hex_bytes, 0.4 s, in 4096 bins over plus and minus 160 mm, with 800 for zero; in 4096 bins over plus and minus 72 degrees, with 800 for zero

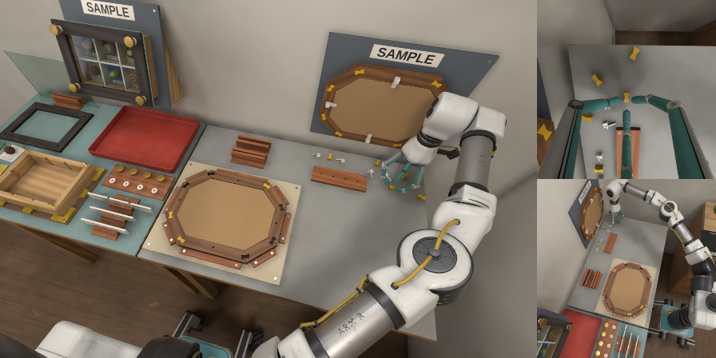R 403 695 443, -1 100 0, -69 -1 -72, 22, tips 0 -17 200, 15 9 200, -15 9 199. Base. Camera 1583, 1 84 55, 100 -1 0

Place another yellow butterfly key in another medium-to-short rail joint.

80180A7FA800800800E03800800800800800800800800800800800800
